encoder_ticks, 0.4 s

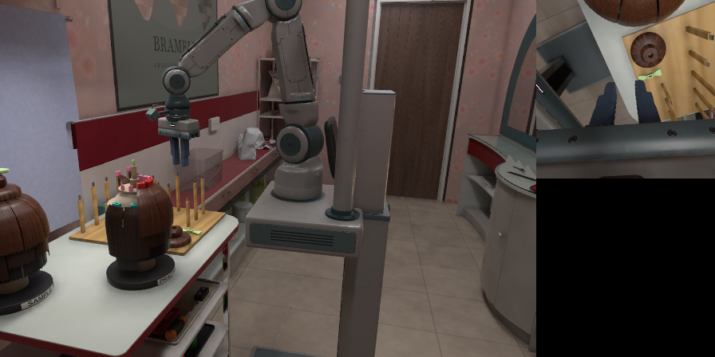R joints 21 5 44 129 -8 49 -43, 384 117 1094, 1 -5 -100, 95 -31 2, 22. Torso joints 597. Base. Camera -76 1142 1355, 19 -94 -27, -98 -20 2
2286,2106,2552,3510,1952,2605,1556,22,597,0,0,2048

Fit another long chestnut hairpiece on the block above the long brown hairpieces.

2345,2252,2531,3404,1794,2605,1474,22,597,0,0,2048
